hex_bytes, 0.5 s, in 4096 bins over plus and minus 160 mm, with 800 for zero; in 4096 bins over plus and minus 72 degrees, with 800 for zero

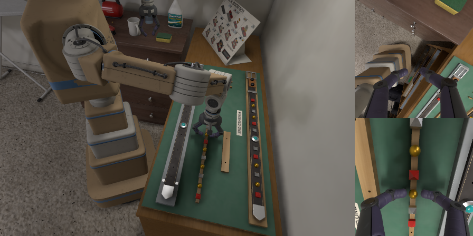R 162 737 530, 0 100 0, -98 0 20, 26, tips 0 -22 130, 0 21 130. L -127 544 1061, 0 100 0, 95 0 31, 25, tips 0 21 146, 0 -20 147. Base. Camera 757, 3 76 65, 100 -4 0

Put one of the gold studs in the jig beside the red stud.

7DE7FC802800800800CB5800800800800800800800800800800800800CD8800800800800800800800800800
